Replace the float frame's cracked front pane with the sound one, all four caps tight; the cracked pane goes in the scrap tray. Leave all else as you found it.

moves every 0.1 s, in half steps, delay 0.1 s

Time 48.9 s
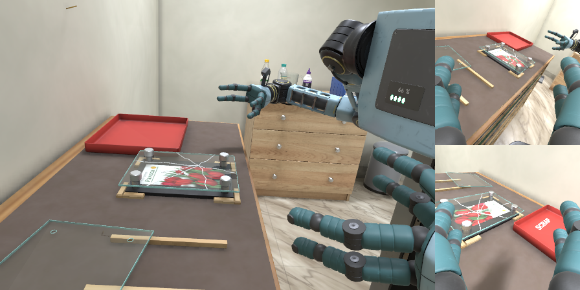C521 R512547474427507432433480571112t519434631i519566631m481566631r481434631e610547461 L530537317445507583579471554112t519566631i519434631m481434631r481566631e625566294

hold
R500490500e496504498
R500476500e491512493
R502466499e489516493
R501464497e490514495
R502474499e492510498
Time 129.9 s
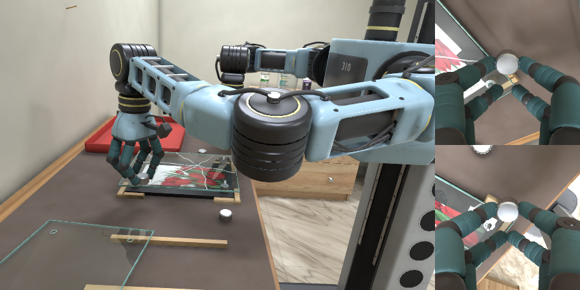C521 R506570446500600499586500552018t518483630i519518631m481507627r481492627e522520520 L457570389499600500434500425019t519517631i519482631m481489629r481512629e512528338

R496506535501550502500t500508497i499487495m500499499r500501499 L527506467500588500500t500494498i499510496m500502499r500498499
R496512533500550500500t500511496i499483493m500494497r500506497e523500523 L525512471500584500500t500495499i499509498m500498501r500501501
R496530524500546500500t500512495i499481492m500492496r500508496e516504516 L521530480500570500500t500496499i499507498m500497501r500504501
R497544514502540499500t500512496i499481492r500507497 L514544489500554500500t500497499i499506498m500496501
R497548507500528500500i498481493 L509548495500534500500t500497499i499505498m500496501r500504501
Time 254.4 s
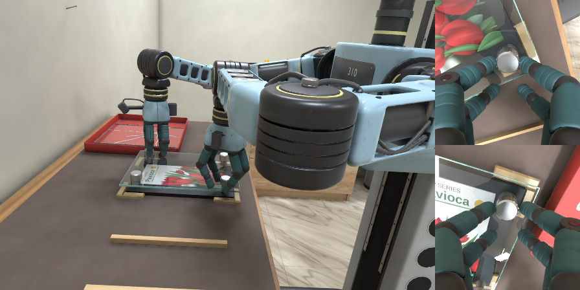C521 R458575438499600500463500593023t519480630i519519630m481518630r481481630e513534490 L502575396500600500592500460020t519518632i519482632m481484631r481519631e517522322

Rt500498501i500503501m500498501r500501501 Lt500497499i500504499r500498500
R502500503500500500500t500497500m500497501r500503501 L501502502500500500500t500489497i500513496m500510496r500491496
R503500498500518500500m500497500 L499500503500520500500t500483494i500522491m500519491r500482491
R504500495500538500500t500505499i500494499m500496499r500503499e497496495 L495500503498538501500t500480492i500527487m500523488r500477488
R504500491500556500500t500512496i500483495m500487494r500512495 L492500507498558501500i500527487m500517491r500483491
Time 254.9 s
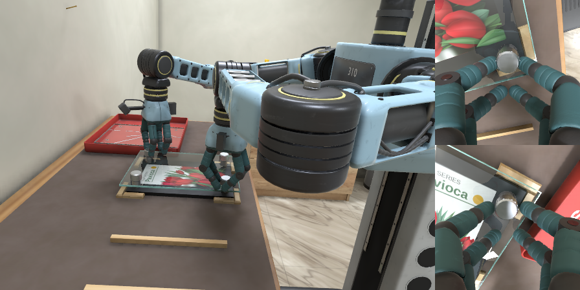C521 R458575438499600500458500591027t519479631i519521631m481514631r481485631e513533491 L502576396500600500594500465018t518517631i519483631m481495627r481507627e518522321

R504500491500568500500t500518493i500475490m500479489r500520490 L491500508500568500500m500513493r500487493
R503498489500574500500t500518493i500475489m500479489r500520490 L493500511500576500500
R503498489500574500500i500474488 L497500514500576500500
R504496491498568501500m500487493 L499500514500572500500
R505496492499558503500t500515494i500475488 L502500515500562500500
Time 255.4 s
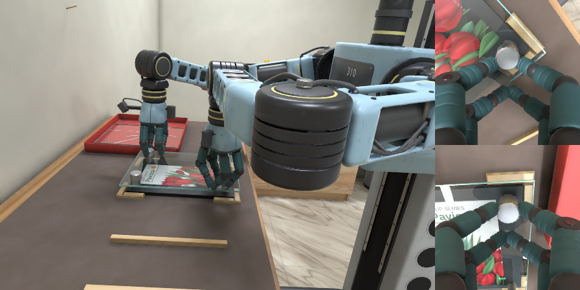C521 R458576435500600501509499600017t518484630i519518631m481504627r481493627e512534488 L499576397500600500565500424015t519515631i519485631m481496627r481507627e517522323

R505496497499538503500 L504500511500542500500
R506496499500518500500
hold
L510498505
hold
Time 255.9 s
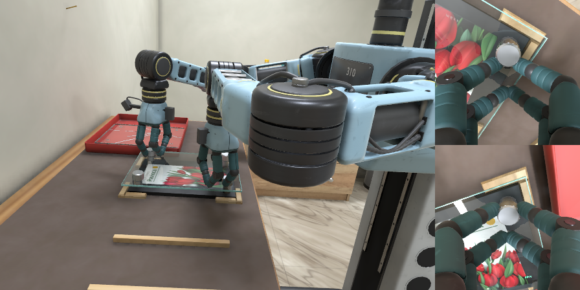C521 R458576435500600501531499595016t518485630i519517630m481504627r481493627e512535487 L498576398499600500546500411009t518513630i519488630m481496627r481507627e516522324

L509498504
Lt501487494i500521489
L503498501500500500500
hold
Lt501486494m500514492r500485493
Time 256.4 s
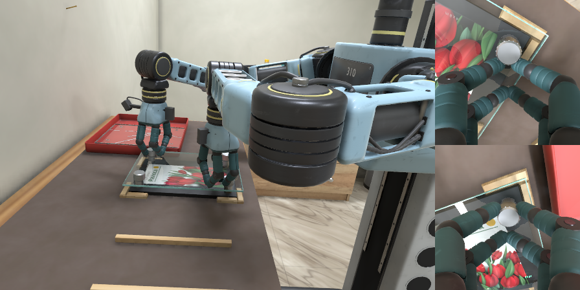C521 R458576435500600501531499595014t519486630i519517630m481504627r481493627e512535487 L498576398499600500546500411001t518510628i519492628m481496627r481507627e516522324

Li500516491m500515492
hold
Rt500507498i500486495m500493497r500508497 L509498504t500493497i500513493m500513493r500487493
R503496498t500501500i500499500m500499500r500501500 L509498504t500502500i500502499m500501499r500498498
Rt500498500i500502500m500503500r500497500 L512498504500504500500t500513503i500486503m500485503r500513503
Rt500496500i500504500m500505500r500495500 Lt500518503i500480504m500479504r500519503
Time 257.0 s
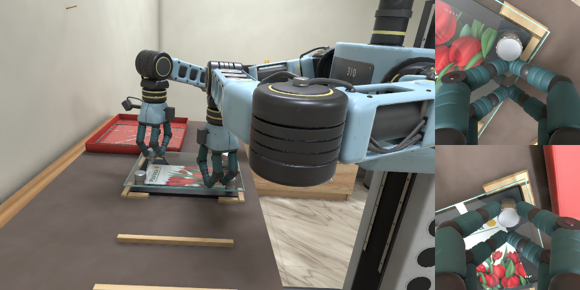C521 R458576435500600501531499595015t519486630i519517630m481505627r481493628e512535487 L498576398499600500547500412000t518507628i519495627m481496627r481507628e516522324

Rt500491500i500506499m500512501r500489501 Lt501517503i500479503
Rt500491501i500507500m500514503r500488503 Li500485502r500511502
Rt500494501m500513503r500488503 L500500500t500506501i500494501r500504501
Ri500501501m500509503 Li500499500m500498500
Rr500495501 Li500502500
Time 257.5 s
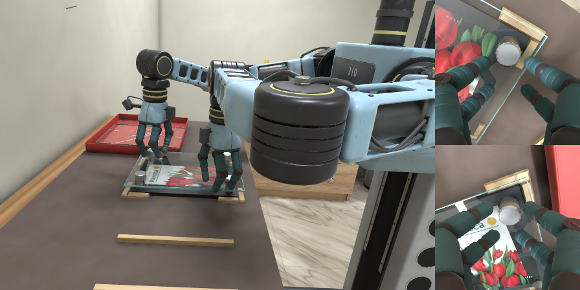C521 R458575435500600500530500595032t519476631i519525631m481518629r481481630e512535487 L500576399499600500545500411036t519526631i519474631m481476631r481525631e516522324

Rm500503501 L502500499500500500500t500497499i500506499m500506499r500494499
Rm500502500 Lt500491498i500513497m500514497r500487497
Lt500486496i500519494m500520493r500480493
Lt500489497i500515495m500514495r500486495
Lt500505501i500491502m500490502r500510502
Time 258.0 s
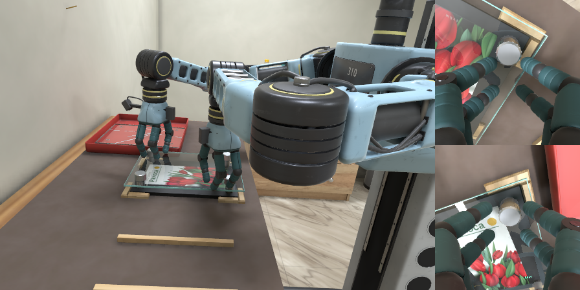C521 R458575435500600500530500595032t519476631i519525631m481524631r481476631e512535487 L499576398500600500545500411019t519519629i519484629m481486629r481515629e516522324

Lt500510503i500486504
Rr500499500 Lt500511503i500484503
Lt500504502i500493502
R503500501500496500500 Lm500497501
R504500507500456500500 Li500501500
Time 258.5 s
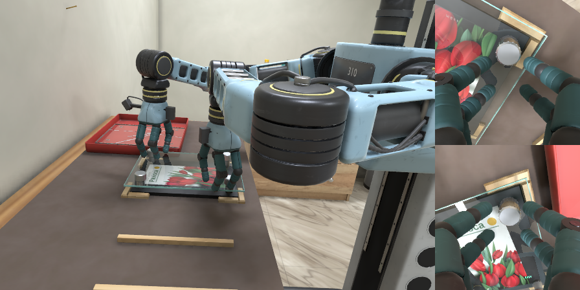C521 R458575435500600500530500595032t519476631i519524631m481524631r481476631e512535487 L499576398500600500545500411035t519525631i519474631m481477631r481524631e516522324

R508498514500410500500
R505498520500376500500 Lt500500499
R500498523500364500500
R493498520500360500500e499480514 Li500501500
R488498519500358500500
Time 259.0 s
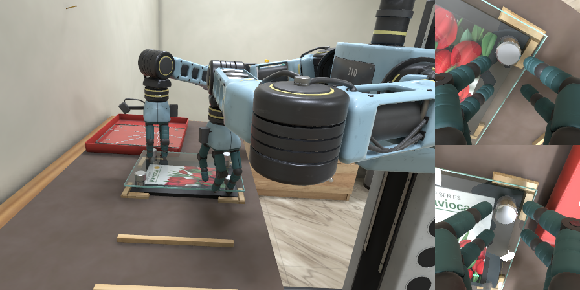C521 R459575438500600500466500594032t519476631i519524631m481524631r481475631e513534490 L499576399500600500545500411034t519525631i519475631m481475631r481525631e516522324

R486498515502358499500
R481500511502358499500
R480498505500358500500
R479498501500358500500 Li500501500
R480498498500360500500e491480482
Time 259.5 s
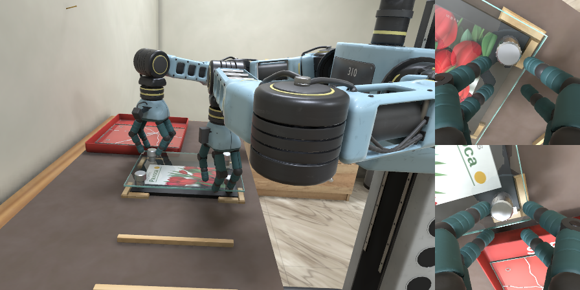C521 R455575441500600500401500513033t519475631i519524631m481524631r481475631e512530491 L499576398500600500545500411034t519525631i519475631m481475631r481525631e516522324

R481498492500360500500
R483498487501358502500
R487498482500358500500 Li500501500
R490498480501358502500
R497500479500360500500
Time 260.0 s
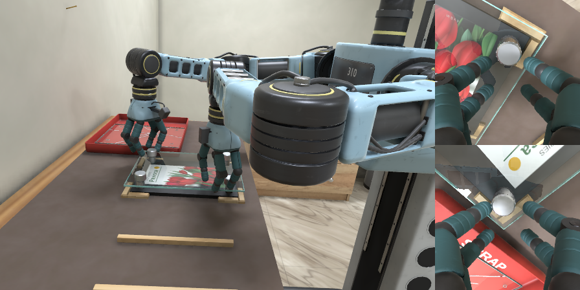C521 R450575439500600500443500418032t519476631i519524631m481524631r481475631e510527486 L499576399500600500545500411033t519525631i519475631m481475631r481525631e516522324

R501500478500360500500e495488480
R505500478500358500500t500505500i500495500m500496500r500504500
R509498480501358502500i500496499 Li500501500
R513498483501364502500t500506498i500489497m500490498r500510498
R512498488500402500500t500505500i500499500m500496500r500504500
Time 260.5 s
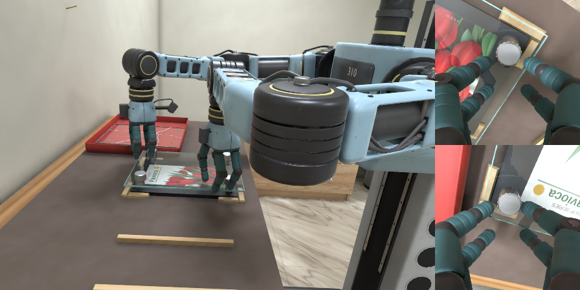C521 R450575434500600500546500411027t519479631i519522631m481522631r481478631e510525483 L499576398500600500545500411033t519525631i519475631m481475631r481525631e516522324

Rm500496500r500504500
R504498500500484500500m500498501r500503501
R503500501500500500500t500503501m500497501
R500500504500522500500t500501500i500497499m500499500r500501500
R497500507500546500500t500507497i500487496m500491496r500509496
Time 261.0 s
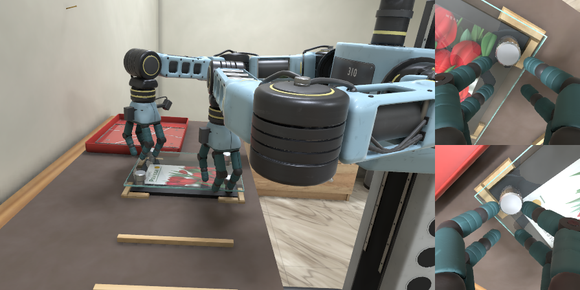C521 R451575432499600500579500439022t519484631i519522632m481516631r481484631e510525482 L499576398500600500545500411033t519525631i519476631m481475631r481525631e516522324

R495498510500570500500t500511495i500479493m500484493r500516493
R494498513500586500500t500512495i500478492m500483492r500517492e499494498
R495498515500594500500t500513494i500478491m500486493r500514493
R499496517500596500500t500514493i500478489m500487493r500512493
R503496517500598500500i500480490
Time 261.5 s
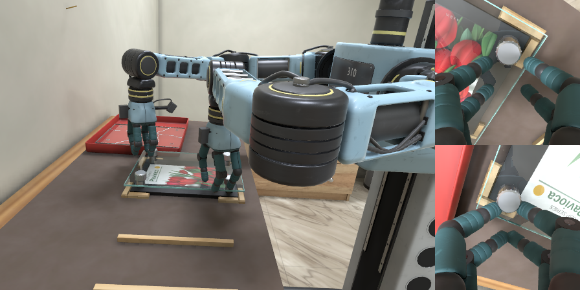C521 R449576434500600500539500408013t518487630i519516630m481506627r481494627e510525482 L499576398500600500545500411032t519525631i519476631m481475631r481525631e516522324

R508496516500598500500i500482492
R512496516500598500500i500485494r500512494 Li500499500
R515496514500598500500t501512495i500483492m500486493r500514493
R518496510500598500500i500485493 Lm500499500
R519496508500598500500t501510496m500485493r500515493e505506513 Li500498500
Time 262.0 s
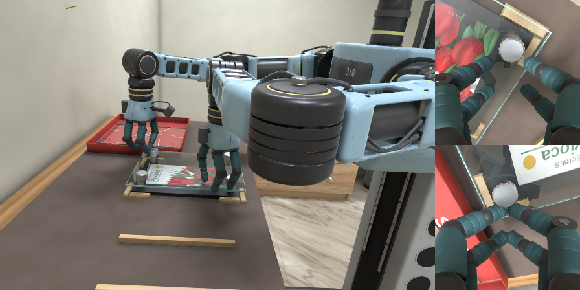C521 R449576439499600500465500406000t517492627i519507627m481505627r481494627e510527485 L499576399500600500545500411032t519525631i519477631m481476631r481525631e516522324

R519496505497598499500e504504514
R521496504497598499500t501505499i500493497m500489495r500511495
R523498500498598501500t501502500i500497499m500493497r500507497
R524498497500598500500t501491504i500509505m500508504r500492504
R524500493500598500500t501490504m500508503
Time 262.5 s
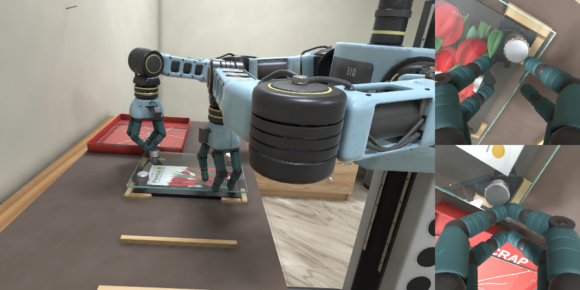C521 R452575442499600500410499456000t517495628i519506627m481506628r481494628e511528490 L499576399500600500545500411033t519525631i519475631m481476631r481525631e516522324

R520500490499586498500t502488504r500493503
R516502488499554498500t503487504
R511502487t504486504
Rt504485505
Rt503484505 Lt500499500
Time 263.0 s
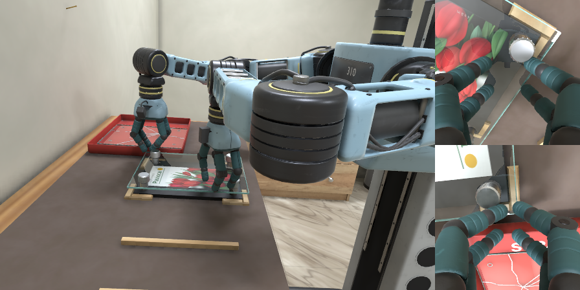C521 R454575443500600500400500509005t517492629i519513631m481513631r481487631e512530491 L499576399500600500545500411034t519525631i519475631m481476631r481525631e516522324

R502498496500500500500t503484505
Rt503483505
Rt503483504 Lt500498500
hold
Rt502485503
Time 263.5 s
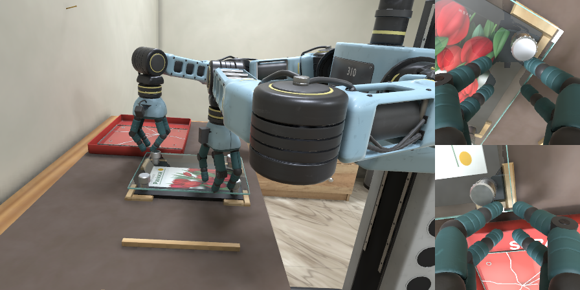C521 R453575443500600500401500510010t519487631i519514631m481513631r481487631e512530491 L499576399500600500545500411034t519525631i519475631m481476631r481525631e516522324

Lt500498500
hold
hold
hold
Rt501488503
Rt500489503
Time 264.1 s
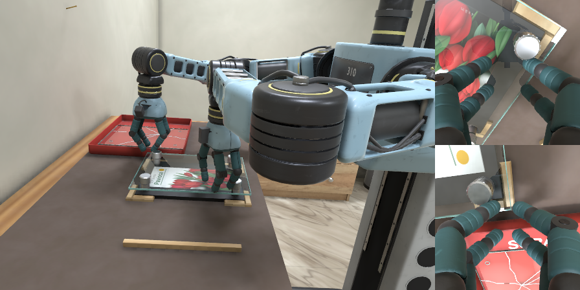C521 R453575443499600500401499510012t520485632i519514631m481513631r481487631e512530491 L499576399500600500545500411033t519524631i519475631m481476631r481525631e516522324

hold
Rt500490502
R505494497t499491502 L502490499
R504482500 L500474500
R504474500t499479500i500512500m500512500r500488500 L500466500500496500500t500502500i500499500m500498500r500502500
R507476496500500500500t500480498m500513500r500487500 L503470498500490500500
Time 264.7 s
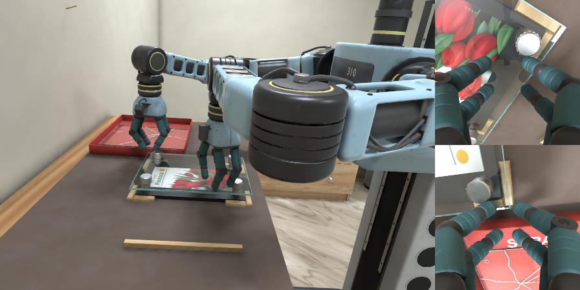C521 R453573443500600500400500510018t519479633i519514631m481513631r481487631e512530491 L499573399500600500545500411032t519523631i519475631m481475631r481525631e516521324

R509484492500504500500t500487498i500511500 L507482496502482499500r500501500
R509492492500506500500t500504498 L510492494500476500500t500501500
R512496493500506500500t500510499m500502500 L512498493500474500500
R513498495500506500500t500510500 L515500493500474500500
R513500495500506500500 L515500493500476500500
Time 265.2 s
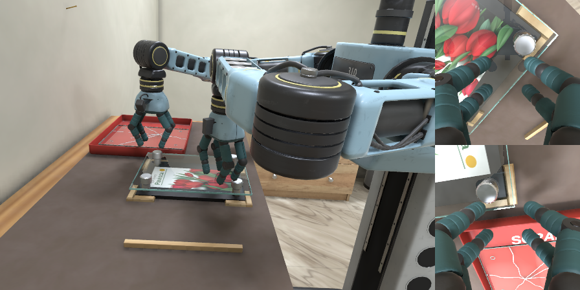C521 R455570441500600500401500513039t519470631i519526631m481526631r481474631e512529491 L501570398500600500558500419035t519526631i519474631m481474631r481526631e517519323

R512500493500506500500 L515498493500476500500
R512498493500506500500 L513498495500474500500
R514498492500506500500 L513498495500474500500
R514498492500506500500 L513498495500474500500
R512500493500506500500 L515498493500474500500
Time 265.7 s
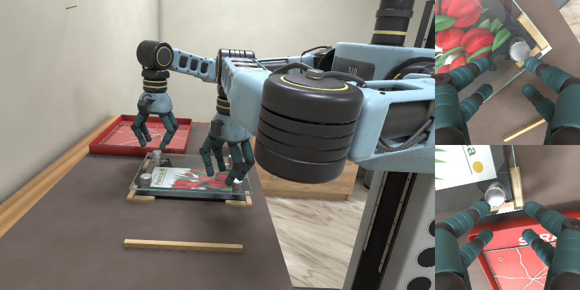C521 R458570440500600501402500518036t519474631i519526631m481526631r481474631e512530492 L503570396500600500573500432035t519526631i519474631m481474631r481526631e518520322

R512498493499506498500 L515500493500474500500
R512498493499506498500 L515500493500474500500
R512498493500508500500 L513500495500476500500
R513500495 L513498495500476500500
R513500495500506500500 L513498495500476500500
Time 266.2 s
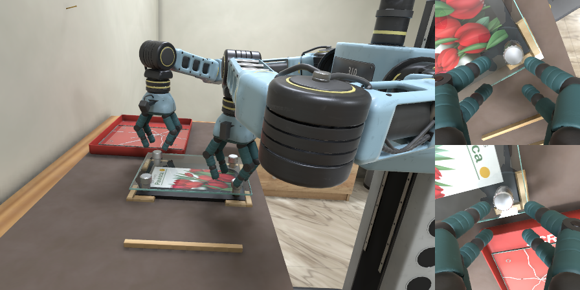C521 R460570438500600500403500523036t519474631i519526631m481526631r481474631e512530492 L506570395500600500585500448035t519526631i519474631m481474631r481526631e518520320

R513498495500506500500 L513498495500476500500
R510498494500506500500 L511498496500480500500
hold
hold
hold
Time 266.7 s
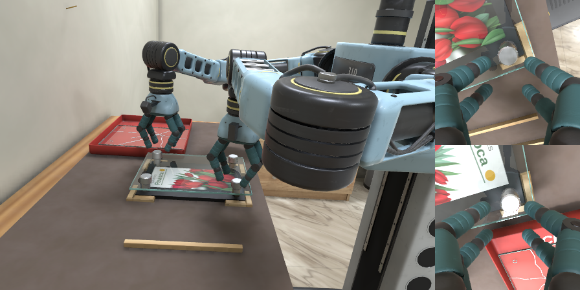C521 R462570437500600501404500526036t519474631i519526631m481526631r481474631e512531492 L508570394500600500592500460035t519526631i519474631m481474631r481526631e519520319

R501508502t500501500i500499500m500499500r500501500 L503512501t500499500m500501500
R500520504 L503524501t500495499i500507499m500507499r500493499
R499526505498502501500 L503530501t500499500i500501500m500501500r500499500
R499526505 L503528501
R499516503 L503518501
